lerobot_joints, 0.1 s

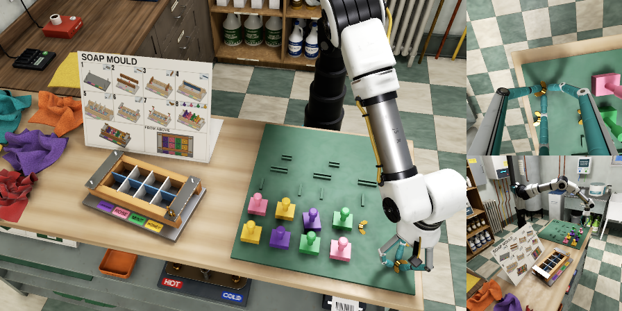R joints -62 139 -4 63 -19 49 -19, 580 -545 23, 0 0 -100, -99 13 0, 16, tips 0 -13 200, 13 7 201, -14 7 200. Torso joints 397. Base. Camera 622 -1063 914, -49 42 -76, 70 71 -6
{"j1.pos": -61.8, "j2.pos": 138.5, "j3.pos": -3.9, "j4.pos": 63.2, "j5.pos": -18.9, "j6.pos": 48.7, "j7.pos": -19.4, "grip.pos": 9, "thumb_x.pos": 0.0, "thumb_y.pos": -13.0, "thumb_z.pos": 200.0, "index_x.pos": 13.1, "index_y.pos": 7.3, "index_z.pos": 200.6, "middle_x.pos": -13.7, "middle_y.pos": 7.1, "middle_z.pos": 200.3, "t1.pos": 397.4, "forward.pos": 0.0, "left.pos": 0.0, "turn_left.pos": 0.0}

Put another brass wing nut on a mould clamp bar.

{"j1.pos": -60.6, "j2.pos": 138.1, "j3.pos": -4.5, "j4.pos": 65.1, "j5.pos": -19.7, "j6.pos": 47.7, "j7.pos": -19.0, "grip.pos": 15, "thumb_x.pos": 0.0, "thumb_y.pos": -18.6, "thumb_z.pos": 199.6, "index_x.pos": 16.3, "index_y.pos": 9.7, "index_z.pos": 200.1, "middle_x.pos": -16.9, "middle_y.pos": 9.6, "middle_z.pos": 199.8, "t1.pos": 397.4, "forward.pos": 0.0, "left.pos": 0.1, "turn_left.pos": 0.0}
